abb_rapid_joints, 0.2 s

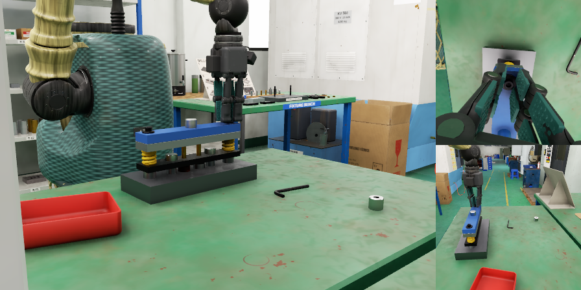R joints 162 0 31 115 -12 -50 136, 574 33 999, 1 0 -100, 99 -15 1, 17. Torso joints 477. Base. Camera 1379 -571 1125, -80 57 -19, 58 81 0
MoveAbsJ [162.1,-0.1,31.4,115.0,-12.1,-49.9,136.5], vmax, fine, tool0;
g_MoveTo 17.0;
Set_torso [477.2];
Set_base [0.0,0.0,0.0];

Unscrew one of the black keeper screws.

MoveAbsJ [161.5,0.8,32.2,115.1,-14.1,-50.0,133.4], vmax, fine, tool0;
g_MoveTo 0.0;
